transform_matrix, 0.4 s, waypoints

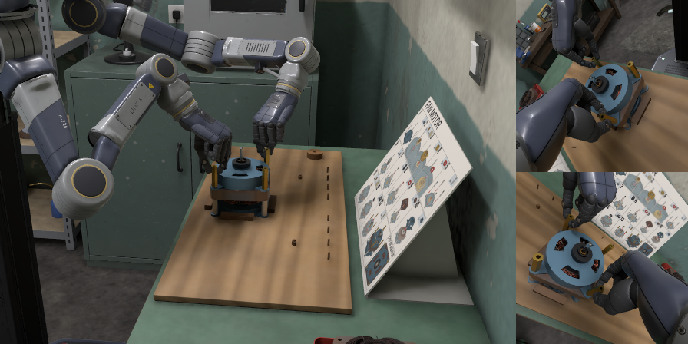R 437 -60 128, 0 0 -100, 100 -3 0, 0, tips 15 36 124, 18 57 125, 6 44 63, -10 41 57, -21 41 52. L 542 57 128, 0 0 -100, 53 85 0, 0, tips 16 -36 124, 16 -58 124, 6 -44 64, -9 -41 57, -21 -41 51. Base. Camera 635 -1277 643, -8 92 -39, 100 9 2
right matrix: 0.034 0.999 0.001 0.437 0.999 -0.034 0.003 -0.060 0.003 0.001 -1.000 0.128; gripper: 0.000; thumb: 0.015 0.036 0.124; index: 0.018 0.057 0.125; middle: 0.006 0.044 0.063; ring: -0.010 0.041 0.057; little: -0.021 0.041 0.052
left matrix: -0.848 0.531 0.003 0.542 0.531 0.848 0.003 0.057 -0.001 0.004 -1.000 0.128; gripper: 0.000; thumb: 0.016 -0.036 0.124; index: 0.016 -0.058 0.124; middle: 0.006 -0.044 0.064; ring: -0.009 -0.041 0.057; little: -0.021 -0.041 0.051
base: 0.000 0.000 0.000

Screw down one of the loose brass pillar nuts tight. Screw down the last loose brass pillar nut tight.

right matrix: 0.045 0.999 0.001 0.436 0.999 -0.045 0.000 -0.059 0.000 0.001 -1.000 0.128; gripper: 0.005; thumb: 0.014 0.033 0.124; index: 0.017 0.061 0.125; middle: 0.006 0.044 0.064
left matrix: -0.845 0.536 0.004 0.542 0.536 0.845 0.003 0.057 -0.002 0.005 -1.000 0.128; gripper: 0.004; thumb: 0.015 -0.034 0.124; index: 0.016 -0.061 0.125; ring: -0.010 -0.041 0.057; little: -0.021 -0.040 0.052
